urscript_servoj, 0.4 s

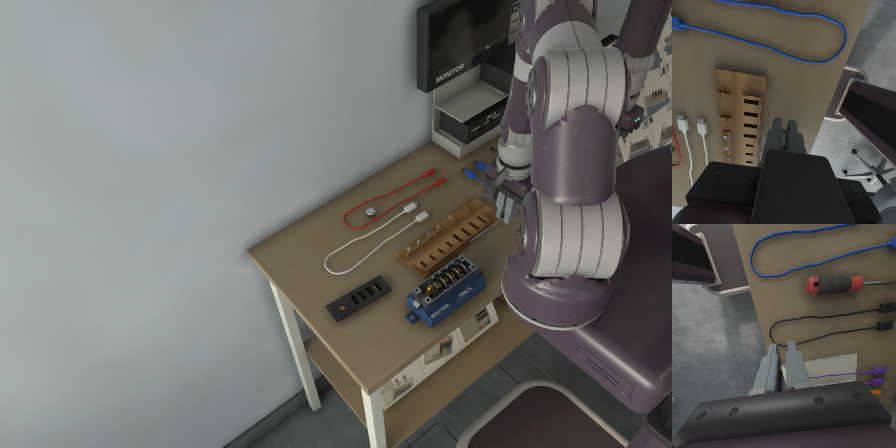R joints 28 20 49 107 1 5 61, 297 -318 124, -1 1 -100, 100 0 -1, 12. L joints -43 41 34 91 0 13 -45, 328 -64 86, 1 -1 -100, -100 -2 -1, 9. Torso joints 816. Base. Camera -156 618 940, 60 -34 -73, -59 -80 -11
servoj([0.4971, 0.3451, 0.8486, 1.8652, 0.0138, 0.0910, 1.0570]) # right
rq_move(222) # right
servoj([-0.7568, 0.7239, 0.5900, 1.5931, -0.0066, 0.2186, -0.7897]) # left
rq_move(231) # left
set_torso([0.816])
set_base([0.000, 0.000, 0.0000])

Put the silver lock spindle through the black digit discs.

servoj([0.4966, 0.3454, 0.8486, 1.8650, 0.0121, 0.0901, 1.0591]) # right
servoj([-0.7882, 0.7571, 0.6452, 1.6106, 0.0129, 0.1202, -0.7786]) # left
rq_move(255) # left
set_base([0.000, 0.000, 0.0001])
